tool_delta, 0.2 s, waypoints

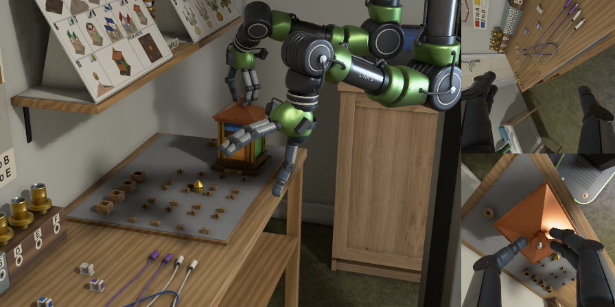R 27 580 1863, 1 100 -1, 61 -2 -80, 34, tips 0 -26 145, 12 26 146, -12 26 146. L 41 518 1220, -63 71 -31, 64 71 31, 126, tips 0 75 145, 12 -74 147, -12 -74 147. Base. Camera 790, 0 37 93, 100 0 0

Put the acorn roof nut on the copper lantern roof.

R500500497500500500501t500500500i500500500m500500500 L500500500 B500500500
